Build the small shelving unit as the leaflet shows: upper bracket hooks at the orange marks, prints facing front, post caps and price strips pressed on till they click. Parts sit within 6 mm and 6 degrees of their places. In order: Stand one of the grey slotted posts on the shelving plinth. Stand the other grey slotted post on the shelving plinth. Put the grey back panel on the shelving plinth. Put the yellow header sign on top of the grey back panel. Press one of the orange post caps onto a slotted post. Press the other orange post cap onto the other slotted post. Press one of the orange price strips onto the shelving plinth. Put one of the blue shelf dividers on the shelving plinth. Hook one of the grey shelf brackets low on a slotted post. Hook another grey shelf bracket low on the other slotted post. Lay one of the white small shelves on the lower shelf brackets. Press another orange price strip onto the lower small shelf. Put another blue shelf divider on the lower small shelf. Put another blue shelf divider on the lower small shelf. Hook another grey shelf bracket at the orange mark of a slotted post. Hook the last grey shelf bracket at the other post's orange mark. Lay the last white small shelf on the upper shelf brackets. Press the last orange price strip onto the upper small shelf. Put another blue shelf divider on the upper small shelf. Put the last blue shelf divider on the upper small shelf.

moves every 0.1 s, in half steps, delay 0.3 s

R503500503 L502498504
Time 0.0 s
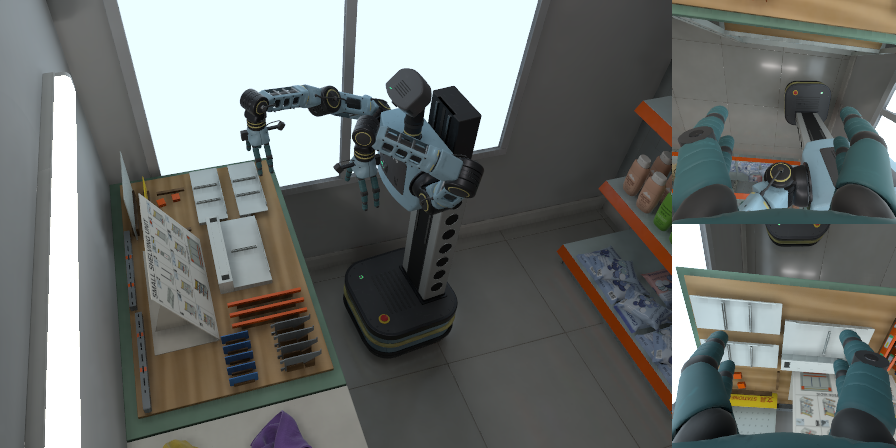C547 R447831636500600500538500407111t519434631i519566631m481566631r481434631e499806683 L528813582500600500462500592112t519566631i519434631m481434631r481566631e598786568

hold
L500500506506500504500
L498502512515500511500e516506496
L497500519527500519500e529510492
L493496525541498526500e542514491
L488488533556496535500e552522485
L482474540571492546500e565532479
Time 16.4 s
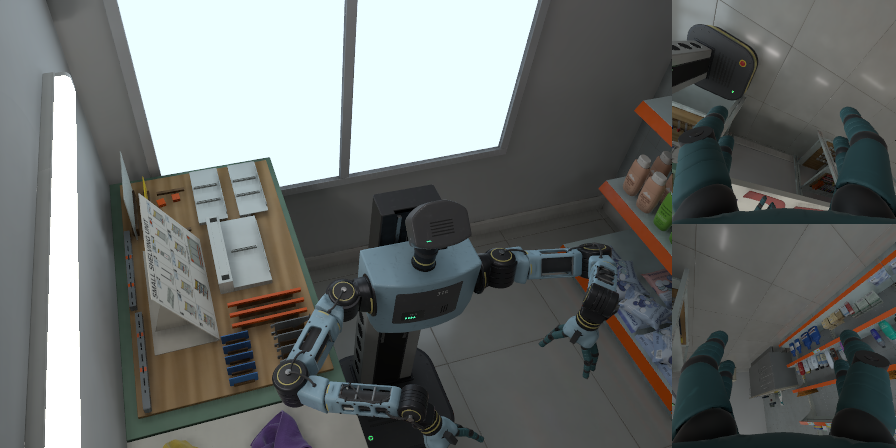C547 R585874408554581477558484580111t519434631i519566631m481566631r481434631e483846442 L665856470490599490571500429112t519566631i519434631m481434631r481566631e696837538

R444532543510464544500e518504492
R462518529508476529500e515502494
hold
R492502506501494508500
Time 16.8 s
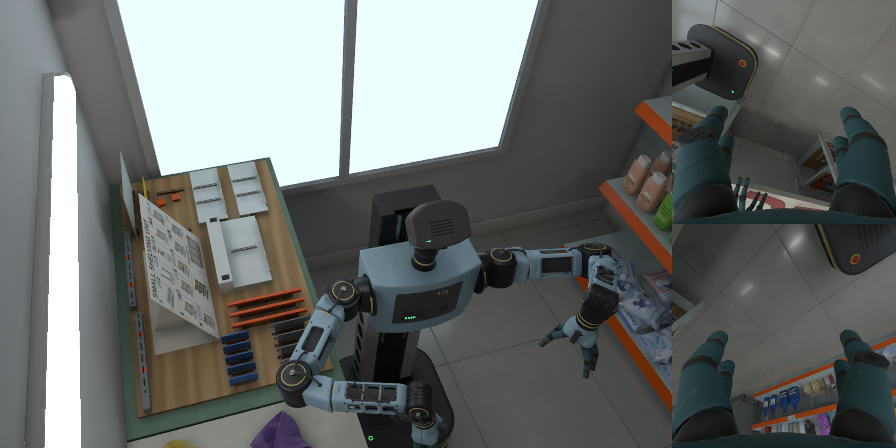C547 R572886420523597493533499594111t519434631i519566631m481566631r481434631e485845441 L665856470490599490571500429112t519566631i519434631m481434631r481566631e696837538

hold
hold
hold
hold
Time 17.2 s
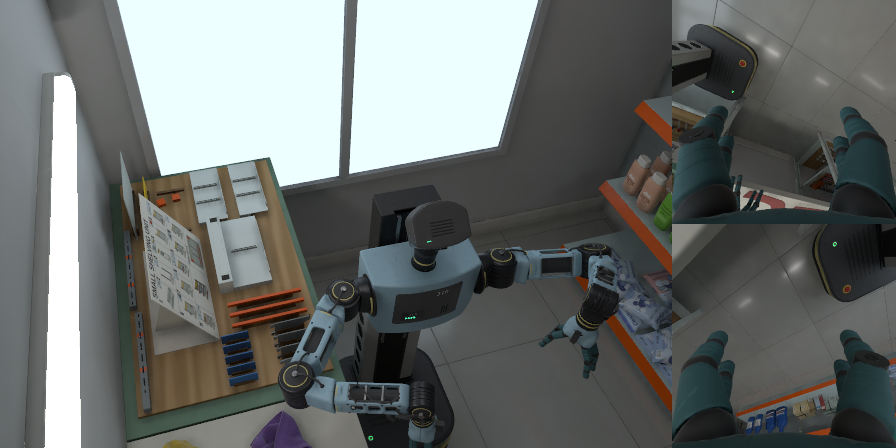C547 R568888423514599497525500597111t519434631i519566631m481566631r481434631e487845440 L665856470490599490571500429112t519566631i519434631m481434631r481566631e696837538

hold
R497498503
hold
hold
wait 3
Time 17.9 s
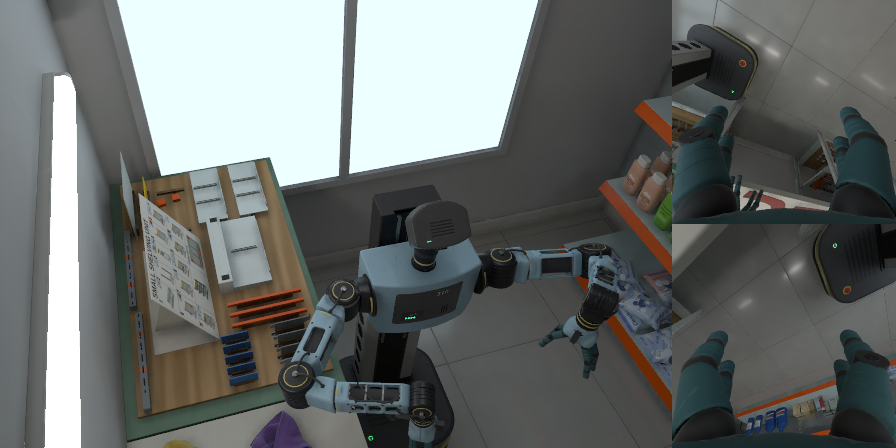C547 R568888423513599497525500597111t519434631i519566631m481566631r481434631e487845440 L665856470490599490571500429112t519566631i519434631m481434631r481566631e696837538

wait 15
R493474503
R484446504
R467418509500502500500
R443406515501506502500
R414416523502510504500
R390438527502512504500
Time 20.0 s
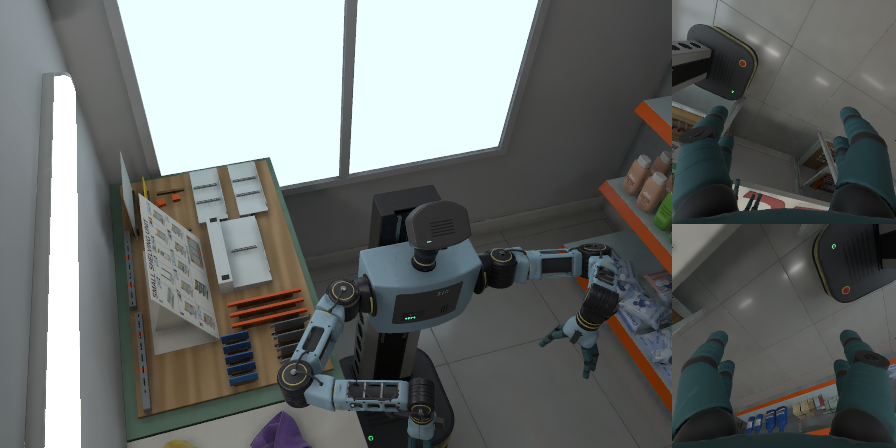C547 R567883423513599497525500597111t519434631i519566631m481566631r481434631e486844441 L665856470490599490571500429112t519566631i519434631m481434631r481566631e696837538

R374468531502514506500
R364488533502514506500
R360502534503516507500
R360506534503516507500
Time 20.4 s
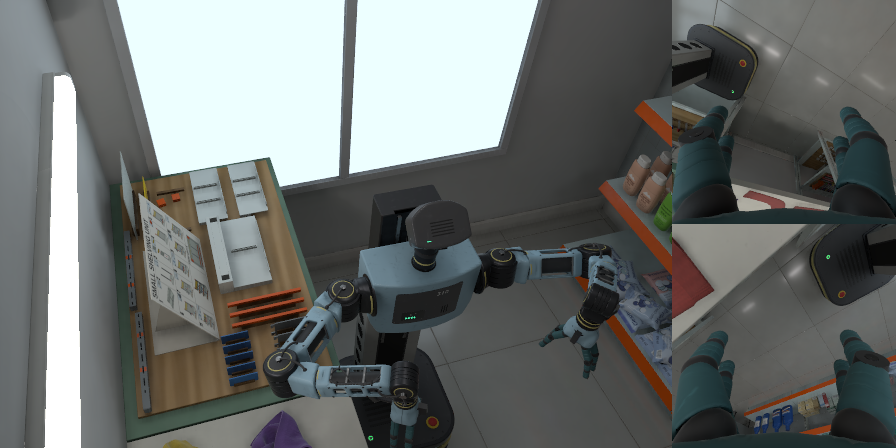C547 R553870426512599496531500595111t519434631i519566631m481566631r481434631e478840445 L666856470490599490571500429112t519566631i519434631m481434631r481566631e696837538

R361508536503516507500
R360510534503516507500
R361510536503518507500
R360510534503518507500
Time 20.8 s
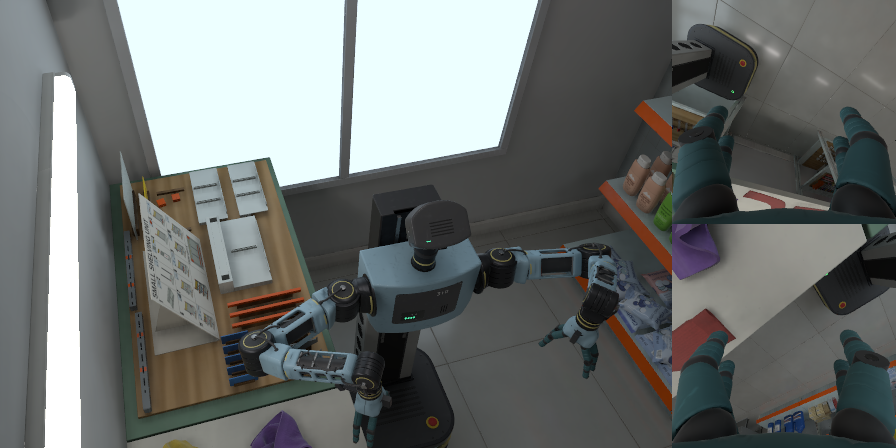C547 R531870431509599496539500592111t519434631i519566631m481566631r481434631e461840460 L665856470490599490571500429112t519566631i519434631m481434631r481566631e696838538

R361508536503518507500e459502634
R361508536503516507500
R361510536503516507500
R361510536503516507500
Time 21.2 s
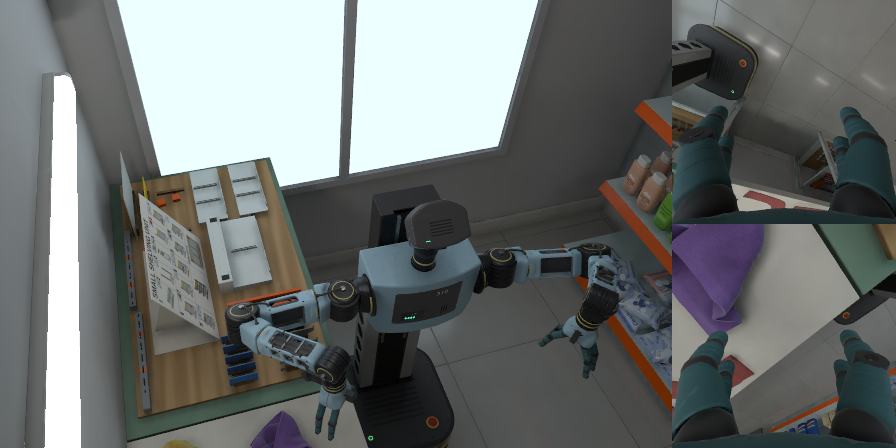C547 R508872436506600496547501588111t519434631i519566631m481566631r481434631e449840481 L665855470490599490571500429112t519566631i519434631m481434631r481566631e696837538

R361510536501518508500
R359510537501518508500e511484610
R359510537501520508500e518468601
R359510535501520508500t500506500i500494500m500494500r500506500e521466587
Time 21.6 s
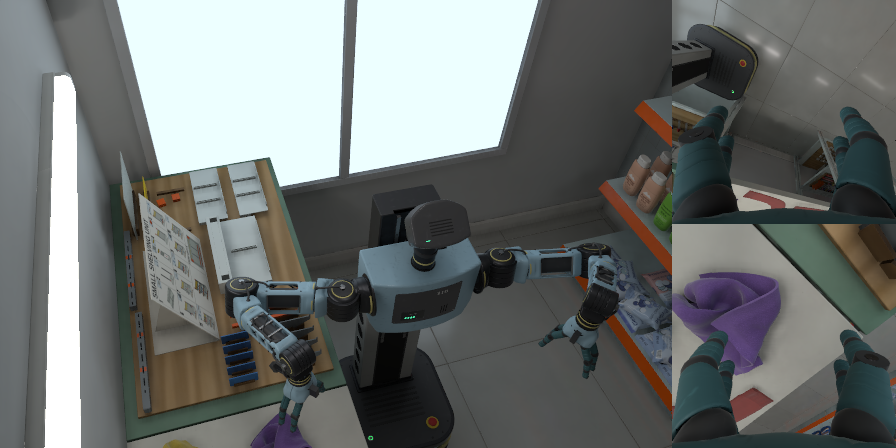C547 R486873442503600497555501583111t519434631i519566631m481566631r481434631e445841503 L665855470490599490571500429112t519566631i519434631m481434631r481566631e696837537

R359508535502520510500t500512500i500488500m500488500r500512500e520476568
R360510534502522510500t500512500i500488500m500488500r500512500
R361512536502524510500t500511500i500489500m500489500r500511500
R361512536502526510500t500511500i500489500m500489500r500511500
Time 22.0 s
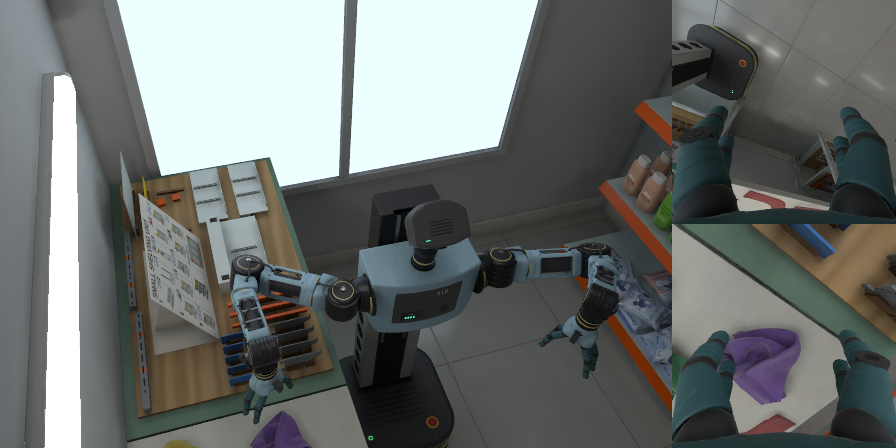C547 R463875447500600497564502577110t519437631i519563631m481563631r481437631e447838520 L665856470490599490571500429112t519566631i519434631m481434631r481566631e696837537

R361512536502526510500t500511500i500489500m500489500r500511500
R361514536503528512500t500511500i500489500m500489500r500511500
R361514536503528512500t500511500i500489500m500489500r500511500e500500500
R359516535503530512500t500511500i500489500m500489500r500511500
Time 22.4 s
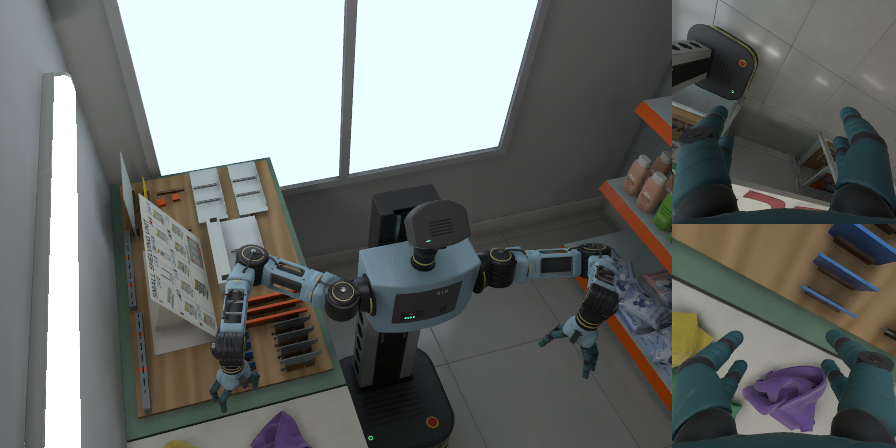C547 R441877452495600499573504568081t519452631i519549631m481549631r481451631e450836527 L665855470490599490571500429112t519566631i519434631m481434631r481566631e696837537

R360514534503530512500t500511500i500489500m500489500r500511500
R361516536504530514500t500512500i500488500m500488500r500512500
R361514536504530514500t500505500i500488500m500488500r500512500
R361514536504530514500t500506500i500494500m500494500r500506500
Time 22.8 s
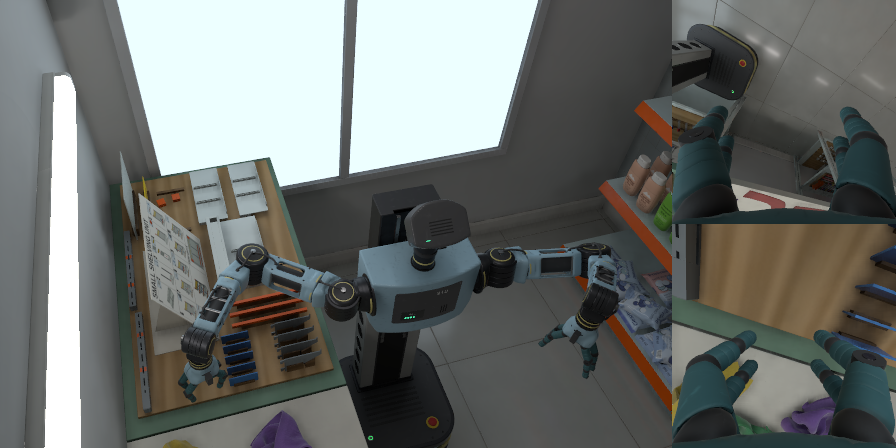C547 R418879457491600501583507556055t519466631i519537632m481537632r481463632e450835528 L665855470490599490571500429112t519566631i519434631m481434631r481566631e696837537

R365514535504528514500t500502499
R374514531503528512500t500508498i500491497m500491497r500509497
R394512527503524512500t500502499i500497499m500497499r500503499
R419508523502518510500t500506499i500490498m500490498r500510498
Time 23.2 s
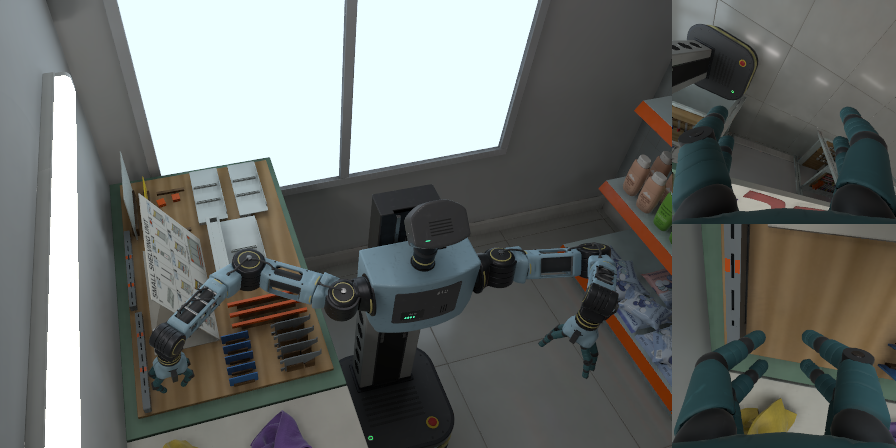C547 R395882462486599505591510541035t519474631i519526632m481526632r481474632e448834522 L665855470490599490571500429112t519566631i519434631m481434631r481566631e696837537

R450504516t500498501i500502501m500502501r500498501
hold
Rr500496501
hold
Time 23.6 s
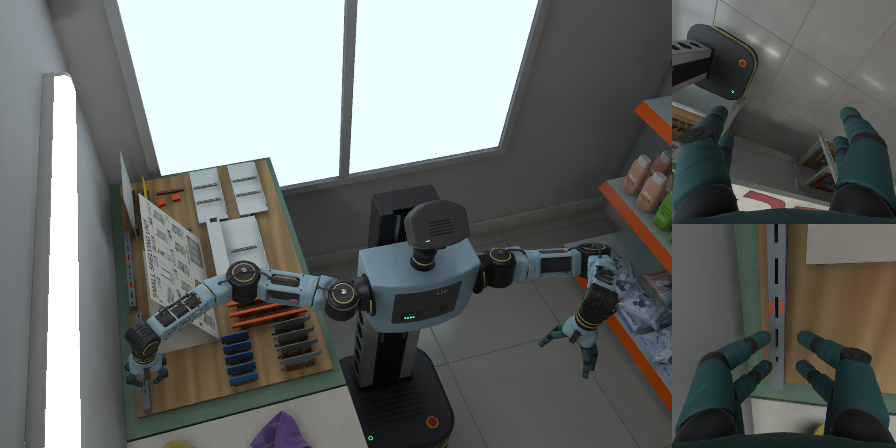C547 R379884466483598508595514530024t519480630i519520630m481520630r481480630e446835512 L665855470490599490571500429112t519566631i519434631m481434631r481566631e696837537

Ri500501500m500501500
hold
R499506503
R497520503
R497534503501502502500
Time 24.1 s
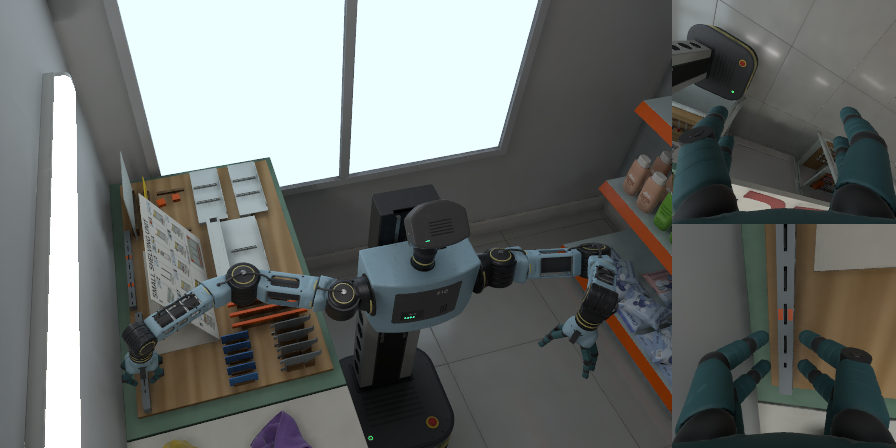C547 R377884467481598508595515529030t519477631i519523631m481523631r481477631e446835510 L665855470490599490571500429112t519566631i519434631m481434631r481566631e696837537

R496544506
R496546506
R496542506
R498532505
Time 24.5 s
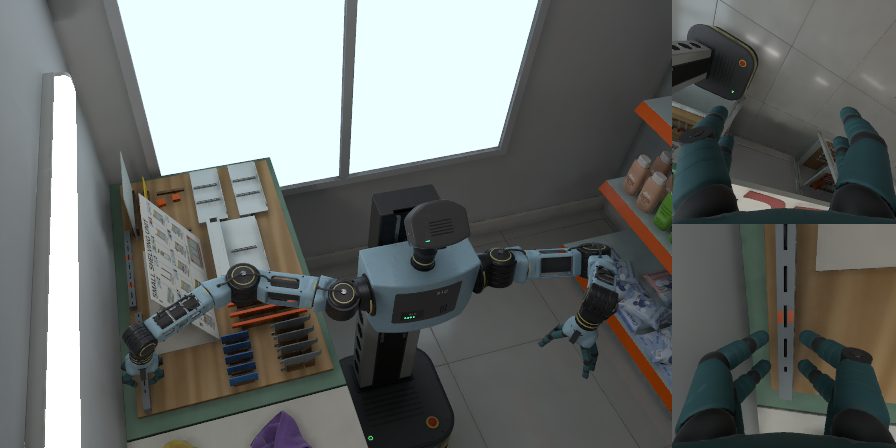C547 R376887467481598509595516528030t519477631i519524631m481524631r481477631e446836510 L665855470490599490571500429112t519566631i519434631m481434631r481566631e696837537

hold
hold
Rt500505500i500495500m500498501r500505500
hold
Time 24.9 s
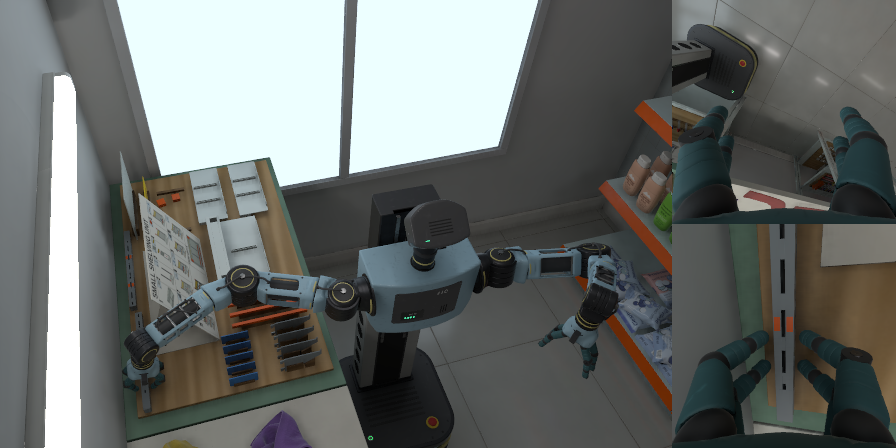C547 R376893468481598509595516528030t519477631i519524631m481522630r481477631e446838510 L665855470490599490571500429112t519566631i519434631m481434631r481566631e696837537

Rt500505500i500495500r500505500
Ri500495500r500505500
Rt500499500i500495500r500505500
Rt500499500i500495500m500503502r500505500
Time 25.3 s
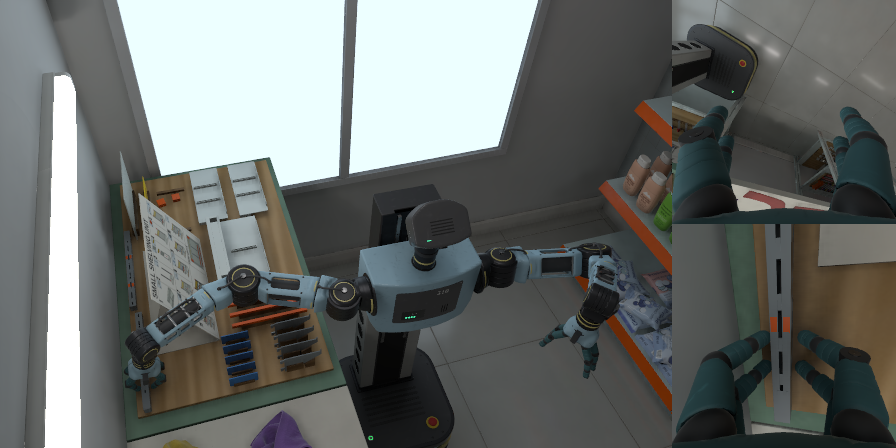C547 R376894468481598509595516528024t519480631i519521631m481520629r481480631e446838511 L666856470490599490571500429112t519566631i519434631m481434631r481566631e696837537

Rt500501500i500499500r500501500
Rt500513496i500483493m500486496r500517493
Rt500523490i500468482m500471487r500532482
Rt500528484i500459471m500460476r500541471
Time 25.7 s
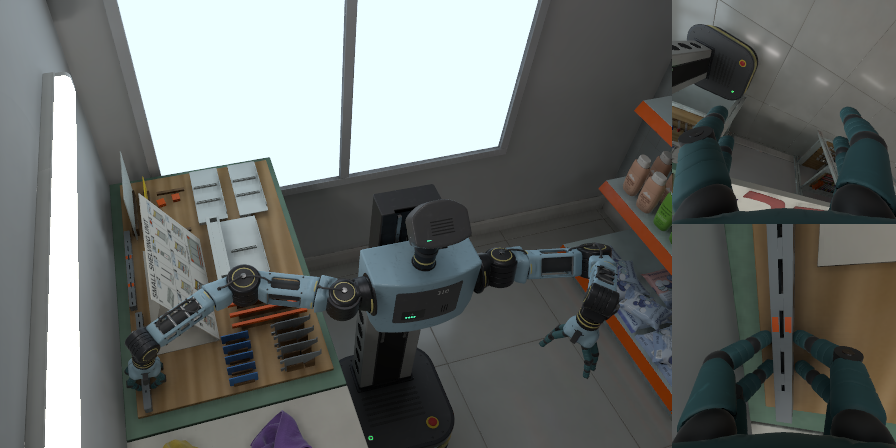C547 R376894468481598508595516528019t519481631i519517631m481520630r481484632e446838511 L666856470490599490571500429112t519566631i519434631m481434631r481566631e696837537

Ri500459471m500464478r500539472
hold
R496496500t500525486i500460472
R496476500
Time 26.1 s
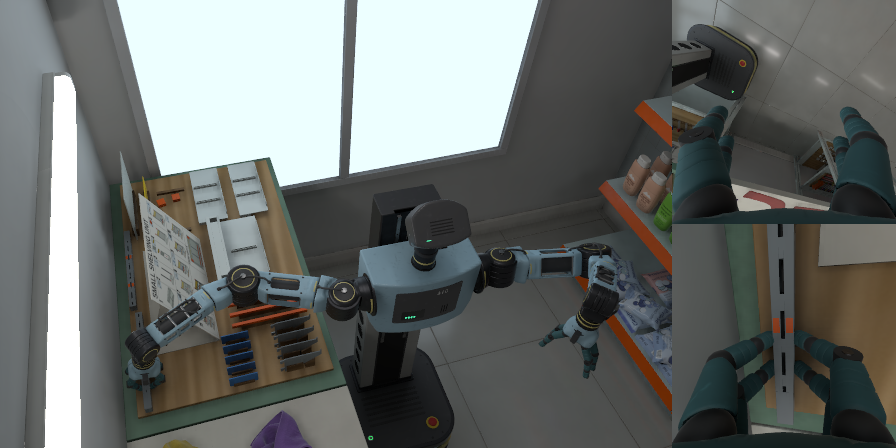C547 R376894468481598509595516528013t519486630i519515631m481516629r481487630e446838511 L666856470490599490571500429112t519566631i519434631m481434631r481566631e696837537

R498458501i500459470r500537473
R501442502t500520490i500465477m500470484r500531480
R503446503t500517492i500469482m500475488r500527484
R503464503t500520490i500465478m500471484r500531481
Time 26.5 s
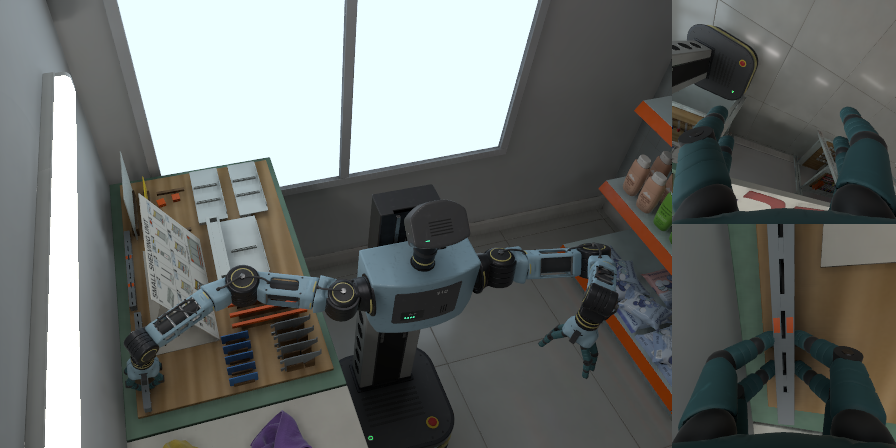C547 R375893468481598509595516528013t519486629i519515631m481517629r481487630e446838510 L665855470490599490571500429112t519566631i519434631m481434631r481566631e696838537

Rt500522488i500462474m500467480r500534477
Rt500525486i500459470m500464477r500537474
hold
hold
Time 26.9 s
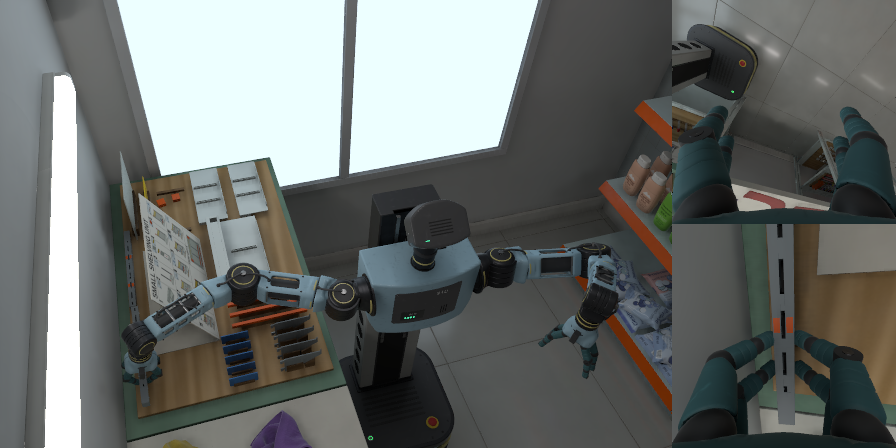C547 R376885468481598509595516528013t519486630i519515631m481517629r481487630e446836510 L665855470490599490571500429112t519566631i519434631m481434631r481566631e696837537

hold
R503496501503500501500
R501494502 L503498501
R501490502e499496498 L503492501e500492500
R501480502e500488500 L501484502e500484500
R503470501e500474500 L502474504e501472502
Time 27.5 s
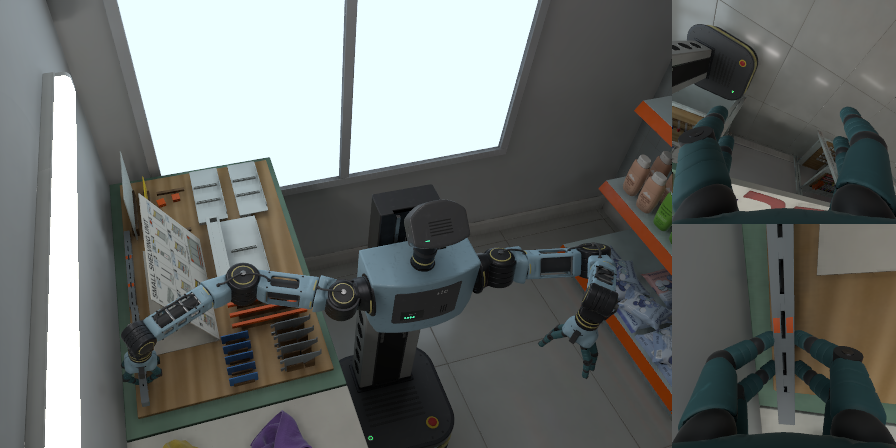C547 R375885468481598509595516528013t518486629i519515631m481517629r481487630e446835510 L665855470490599490571500429112t519566631i519434631m481434631r481566631e696837537

R503460501e500462500 L502464504e498464501
R503450501e500452500 L503454503e500452500
R503440501e500446500 L503444501e499444498
R503432501e500440500 L503434501e500438496
